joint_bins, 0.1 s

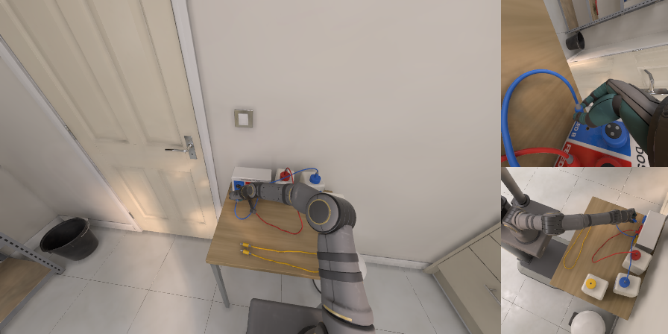R joints 2 55 40 83 -15 12 -72, 573 306 44, 49 -2 -87, 4 100 0, 3, tips 13 30 104, 13 52 106, 6 38 53. Torso joints 515. Base. Camera 25 170 699, 78 10 -62, 13 -99 0

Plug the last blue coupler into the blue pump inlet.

133 136 136 121 124 133 117 0 128 128 128 128 128 128 128 128 128 128 128 128 128
